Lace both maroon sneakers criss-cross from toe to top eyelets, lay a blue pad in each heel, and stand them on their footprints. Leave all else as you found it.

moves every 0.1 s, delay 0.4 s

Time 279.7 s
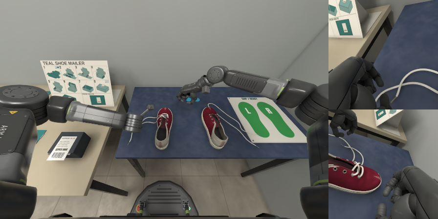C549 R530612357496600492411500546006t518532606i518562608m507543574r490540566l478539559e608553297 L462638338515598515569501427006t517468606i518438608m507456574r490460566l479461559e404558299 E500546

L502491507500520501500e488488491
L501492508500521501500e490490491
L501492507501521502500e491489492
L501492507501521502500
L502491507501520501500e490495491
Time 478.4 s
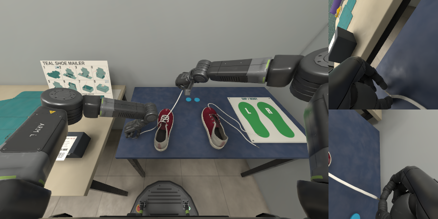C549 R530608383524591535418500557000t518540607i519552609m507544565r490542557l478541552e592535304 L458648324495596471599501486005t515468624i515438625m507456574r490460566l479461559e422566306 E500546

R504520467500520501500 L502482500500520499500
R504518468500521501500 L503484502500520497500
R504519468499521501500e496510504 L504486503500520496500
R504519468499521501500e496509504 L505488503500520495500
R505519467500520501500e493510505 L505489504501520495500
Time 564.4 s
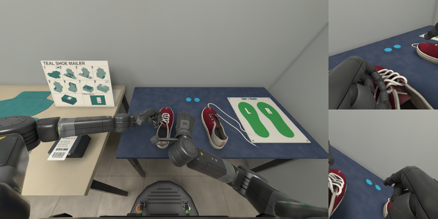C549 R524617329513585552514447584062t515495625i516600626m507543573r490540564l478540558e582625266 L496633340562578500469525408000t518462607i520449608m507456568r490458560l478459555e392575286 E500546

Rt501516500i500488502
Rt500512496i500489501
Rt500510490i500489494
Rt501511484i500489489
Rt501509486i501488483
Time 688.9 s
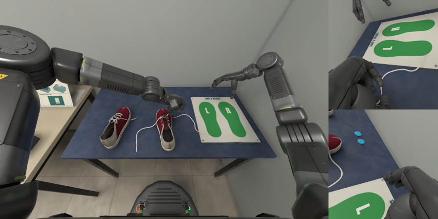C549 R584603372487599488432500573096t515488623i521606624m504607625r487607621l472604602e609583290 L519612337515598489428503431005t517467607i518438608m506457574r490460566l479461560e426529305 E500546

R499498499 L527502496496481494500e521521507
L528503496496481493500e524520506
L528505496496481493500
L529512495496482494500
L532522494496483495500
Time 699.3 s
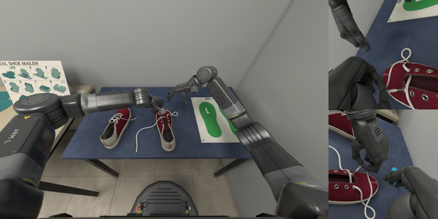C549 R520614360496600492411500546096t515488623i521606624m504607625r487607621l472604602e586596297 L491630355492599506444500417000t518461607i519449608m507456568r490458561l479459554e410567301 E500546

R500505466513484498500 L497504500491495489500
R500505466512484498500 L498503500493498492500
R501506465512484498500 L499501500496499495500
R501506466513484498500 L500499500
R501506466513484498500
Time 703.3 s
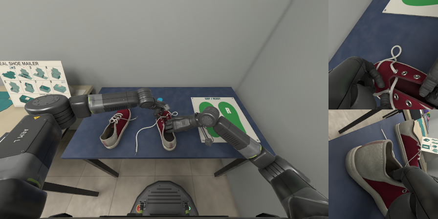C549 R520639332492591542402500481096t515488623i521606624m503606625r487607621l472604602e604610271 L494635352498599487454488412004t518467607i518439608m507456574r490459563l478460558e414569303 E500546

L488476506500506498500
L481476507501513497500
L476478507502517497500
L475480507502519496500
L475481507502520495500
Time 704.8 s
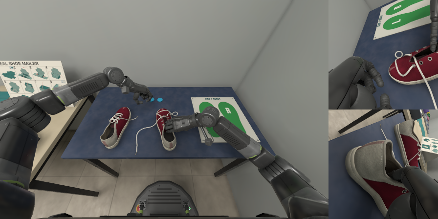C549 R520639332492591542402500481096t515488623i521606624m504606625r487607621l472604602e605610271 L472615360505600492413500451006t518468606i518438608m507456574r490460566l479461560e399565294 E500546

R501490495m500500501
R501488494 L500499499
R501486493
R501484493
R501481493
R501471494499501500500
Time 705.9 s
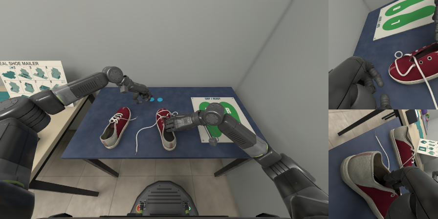C549 R521628328492591542402500482096t515488623i521606624m504606626r487607621l472604602e607607272 L472614360505600492413500451006t518468606i518438608m507456574r490460566l479461560e398565294 E500546

R499494529488515502500
R499494528489515502500
R500494528489515502500
R500494528489515502500
R500494528488514502500
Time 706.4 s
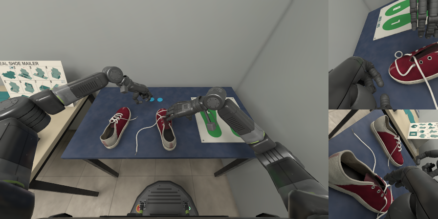C549 R521618336497596527400496502096t515488623i521606624m504606626r487607621l472604602e601603282 L472615360505600492413500451006t518468606i518438608m507456574r490460566l479461560e398565294 E500546

R500494528489514502500
R500495526490513502500
R500495523491512502500
R500496516493509501500
R501497510496506500500
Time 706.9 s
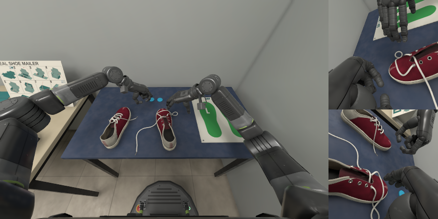C549 R520616350498600507404497528096t515488623i521606624m504606626r487607621l472604602e593599291 L472614360505600492413500451006t518468606i518438608m507456574r490460566l479461560e398565294 E500546

R501498504499503500500
hold
hold
hold
Ri499500500m500493500r500498501
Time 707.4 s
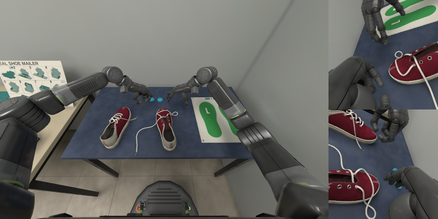C549 R520614360496600492411500545096t515488623i521606624m504606626r487607621l472604602e586595297 L472615359505600492413500451006t518468606i518438608m507456574r490460566l479461560e398565294 E500546

Ri497500500m500469495r500478501l501492504
R500499499i495500500m501445474r501446486l504463506
Rm502449456r502440460l507439486
Ri497500500m502470459r503459446l506446460
Rm501491477r501486460l503473456
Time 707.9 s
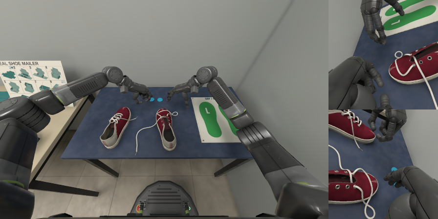C549 R520614360496600492411500546096t515488623i520606624m504602626r487605622l472604602e586595297 L472614359505600492413500451006t518468606i518438608m507456574r490460566l479461560e398565294 E500546

Rm500498492r501498482l501495473
Rm500500494r500500495l500501489
R500499499499500500500m500500496
R500499497497502500500l500501497
R499499494494505501500
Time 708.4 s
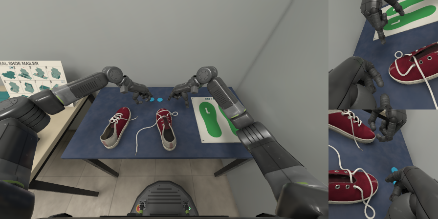C549 R520614360496600492411500546072t515488623i515606624m506544579r490540569l478538567e586595297 L472614359505600492413500451006t518468606i518438608m507456574r490460566l479461560e398565294 E500546

R499499490490509501500l501500499
R498499486487511501500
R497499485485512502500
R497500485484512502500
R498500485484512502500
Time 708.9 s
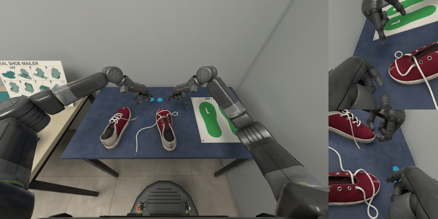C549 R520614359495599487413502549072t515488623i515606624m506544575r490540566l478540560e586595297 L472614359505600492413500451006t518468606i518438608m507456574r490460566l479461560e398565294 E500546

R498500485485513501500
R498500485485513501500
R498500484484512502500
R498500484484512502500
R498501484484512501500
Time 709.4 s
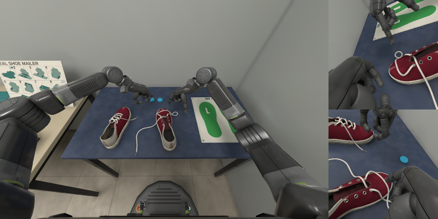C549 R518615351488592463425516564072t515488623i515606624m506544575r490540566l479539560e585597297 L472614359505600492413500451006t518468606i518438608m507456574r490460566l479461560e398565294 E500546

R498501485484513501500
R498501484484513502500
R499500485485512502500
R499501484485512501500
R497503484485512501500
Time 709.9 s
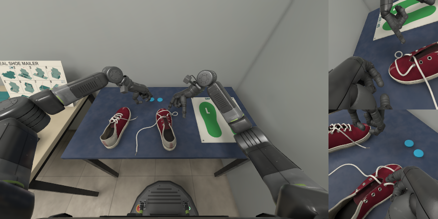C549 R517615343476579443440534572072t515488623i515606624m506544575r490540566l479539560e585600295 L472614359505600492413500451006t518468606i518438608m507456574r490460566l479461560e398565294 E500546

R494507485486511501500
R490513489491507501500
R487516493
R490511497 L500499499
R496504499500500500500
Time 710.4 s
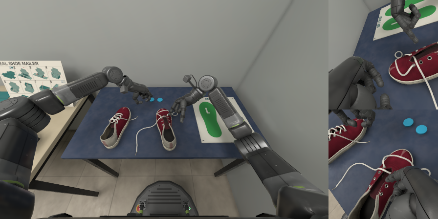C549 R515615335461561432455552572072t515488623i515606624m506544575r490540566l479539560e586604291 L472614360505600492413500451006t518468606i518438608m507456574r490460566l479461560e398565294 E500546

hold
hold
hold
R498503499
R494507498
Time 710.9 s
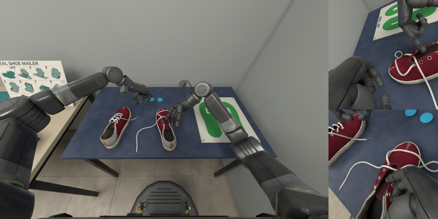C549 R511621332457557430458556571072t515488623i515606624m506544575r490540566l479539560e584608288 L472615360505600492413500451006t518468606i518438608m507456574r490460566l479461560e398565294 E500546

R492510498
R492510498
R492510499500501501500
R493509499500502502500
R496506502499503502500
R498503504499504502500
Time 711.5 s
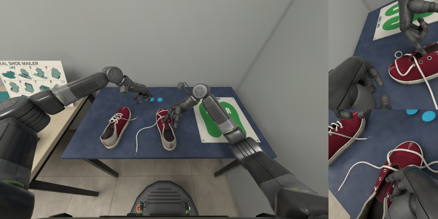C549 R509624332457557430458556571072t515488623i515606624m506544575r490540566l479539560e583609288 L472615360505600492413500451006t518468606i518438608m507456574r490460566l479461560e398565294 E500546

R498500504500503498500
R498498503501500493500
R498496502502497488500
R498496502503495485500
R498496501504494483500
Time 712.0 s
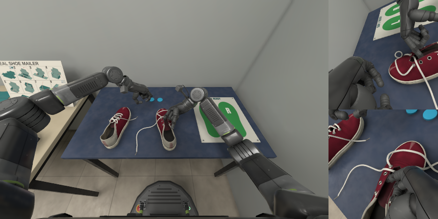C549 R506627333453555431459556572071t515488623i515605624m506544575r490540566l479539560e581611287 L472614360505600492413500451006t518468606i518438608m507456574r490460566l479461560e398565294 E500546

R498496500504493482500
R498496499504493482500
R497496499503494482500i499502499e489477519
R497497499503494482500e491473520
R497497499504493482500e491471520 Le500496501
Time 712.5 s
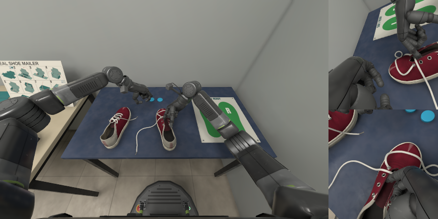C549 R505626335472567432468560573071t515488623i516605624m506544575r490540566l479539560e578605293 L472615360505600492413500451006t518468606i518438608m507456574r490460566l479461560e399565294 E500546

R497498498504493482500e488472518
R497498498504494483500e486473516
R497497498504494484500e485473514
R498497498503495485500i499500500e485474512
R498495498502496488500i500499500
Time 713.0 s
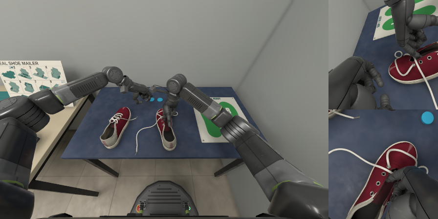C549 R505625334502576435478564574072t515488623i515606623m506544575r490540566l479539560e572593302 L472614359505600492413500451006t518468606i518438608m507456574r490460566l479461560e399564294 E500546

R499495499502497491500i500498500e488484507
R499495499i500498500e493489505
R500497499501499498500i500500501
Ri500501500
hold
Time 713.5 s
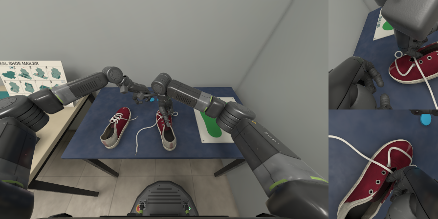C549 R504625334527576441488564576072t515488623i515606623m506544575r490540566l479539560e565581309 L472615359505600492413500451006t518468606i518438608m507456574r490460566l479461560e399564294 E500546

hold
hold
R501499499
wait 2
R500492498e500492502 L494499498
R499484498t500507501i500491502e501483505 L487499496
R499479499500499501500t500513501i500485502e503477506 L485499495
R500480500500498502500t500515500i500483496e505477505 L487499496
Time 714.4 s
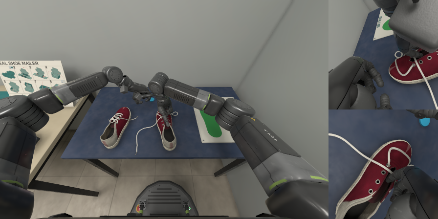C549 R504624334530576442489563577071t515488623i515605623m506544575r490540566l479539560e564578310 L472614359505600492413500451006t518468606i518438608m507456574r490460566l479461560e398564294 E500546

R504484505503494506500t500512495i500487491e513478503 L493498498
R509490509505490509500t500512488i501488484e521483500
R512495512506487511500t500511484i501490487e526492497
R513497514507486512500t501510487i502490492e526499496
R513498515508486512500t501511493i501490498
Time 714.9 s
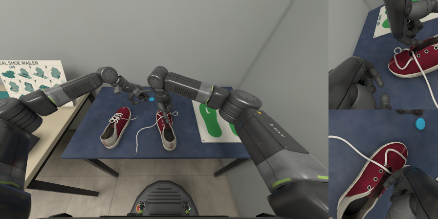C549 R504616334530576443486563577049t515502624i515588623m506544575r490540566l479539560e565570312 L467614358505600492413500451006t518468606i518438608m507456574r490460566l479461560e395564291 E500546

R512498514508486512500t501510497i501490499e525510492
R512497514508486512500t501511499i501488500e524512491
R513498514507485512500t501508500i501495500
R514498515507485512500t501506500i501495500
R514498515508485512500t500505500i500497500
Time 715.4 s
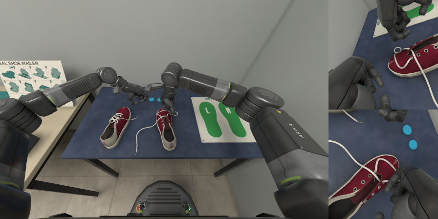C549 R508615342526587459458548577023t516520607i517571608m506544575r490540566l479539560e577566311 L466615358505600492413500451006t518468606i518438608m507456574r490460566l479461560e395564291 E500546

R513499514508486512500t500499500i500498499
R513499514508486512500t500498499i501495498m500500498r500500498l500500498
R513498515507486512500t500501500i500499500m500500499r500500499l500500499
R514498515507486512500t500504500m500500501
R512499512507487510500m500500501r500500501l500500501
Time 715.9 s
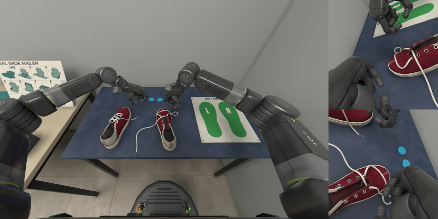C549 R514615351515596476431528567006t517531607i518561608m506544574r490540566l479539560e589571306 L466614358505600492413500451006t518468606i518438608m507456574r490460566l479461560e395564291 E500546

R510499510506489508500t500501499i500498499
R507499507504493506500t500501500i500499500
R504499504502496504500t500501499i500498499
R502499501501498502500t500501500i500501500
Ri500501500
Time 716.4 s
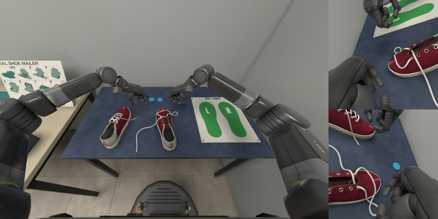C549 R519614358500599489414505551004t517533607i518560608m506543574r490540566l479539559e597576301 L466614358505600492413500451006t518468606i518438608m507456574r490460566l479461560e394564291 E500546

hold
hold
L505502499497499498500
L511505499493497494500
L516509500490495491500
L519511500487494488500
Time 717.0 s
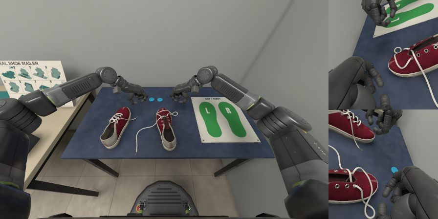C549 R521614360496600492411500546003t517534606i518560608m506543574r490540566l479539560e598578300 L466614358505600492413500451006t518468606i518438608m507456574r490460566l479461560e394564291 E500546

L521512500486493487500
L521512499486493487500
L521512499486493487500
L521513499486493487500
L523518497486493488500
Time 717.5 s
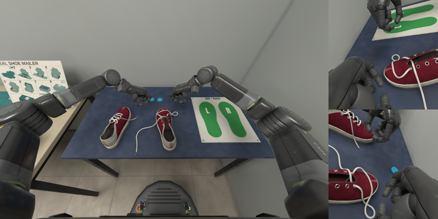C549 R521615360496600492411500546003t517534606i518560608m506543574r490540566l479539560e598578300 L473618358520595478417504445006t518468606i518438608m507456574r490460566l479461560e398568293 E500546

L524522495488494489500
L521526491492496493500
R500499499 L517526489e509516498
L511522490e506510498
L507515493e504507499
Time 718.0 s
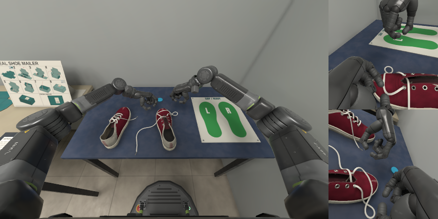C549 R521614360496600492411500546003t517534606i518560608m506543574r490540566l479539560e598578300 L485626357543581460425507434006t518468606i518438608m507456574r490460566l479461560e406579295 E500546

Le503504500
hold
hold
Lt500498500i500502500
L500499499t499496500i500505500
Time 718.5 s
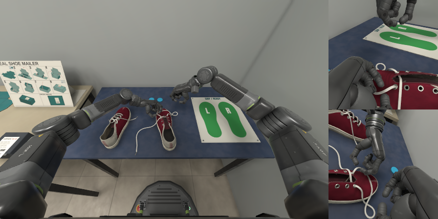C549 R521615360496600492411500546003t517534606i518560608m506543574r490540566l479539560e598578300 L492636353548577457427507432006t518468606i518438608m507456574r490460566l479461560e410586294 E500546

hold
Lt500497500i501505500
Lt500498500i500505500
Li500505500
Lt500498500i500504500
Lt500497500i501505499
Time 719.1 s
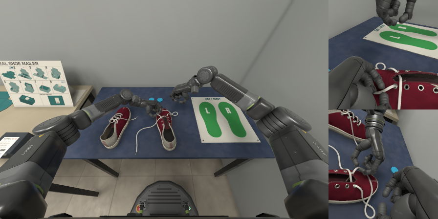C549 R521615361496600492411500546003t517534606i518560608m506543574r490540566l479539560e598578300 L492637354548577457427507432000t517465606i518443608m507456574r490460566l479461560e410587294 E500546

Li501505499
Lt500496500
Lt500498499i500502498
Lt501495497i501505496m500500498r500500497l500500498
Lm500500497
Lm500500497r500500497l501500497
Lm500500497r500500497l501500497
